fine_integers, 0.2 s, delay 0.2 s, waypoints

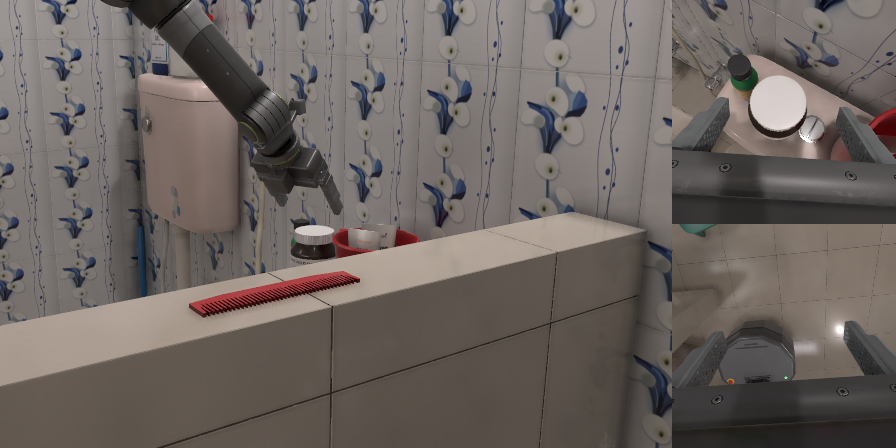R 640 -234 1019, 0 0 -100, 0 -100 0, 110. L -62 863 942, -27 58 -77, 90 43 0, 100. Camera 1009 156 1244, -79 56 -26, 58 82 1
64034,-23405,101924,31390,9,-27,11000,-6248,86347,94225,-13429,-21229,-4881,10011

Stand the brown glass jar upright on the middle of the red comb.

64049,-23388,101875,31400,10,-17,11000,-7040,87257,90593,-13437,-21211,-4849,10011
